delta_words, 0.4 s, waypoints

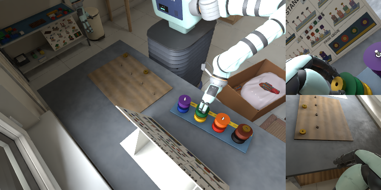R -362 599 1020, 30 89 33, 2 34 -94, 81, tips 13 -10 103, 18 89 104, 3 90 105. L 217 653 416, 1 100 0, 52 -1 85, 20, tips 13 -24 104, 20 -57 105, 6 -56 105. Base. Camera 1500, -6 80 60, 100 7 0

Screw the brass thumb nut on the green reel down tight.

R near 1t500500500i500500500m500500500 L left 1 up 1 near 2 cw 14 tipleft 1 open 1t499501500i500499500m500499500 B500500500
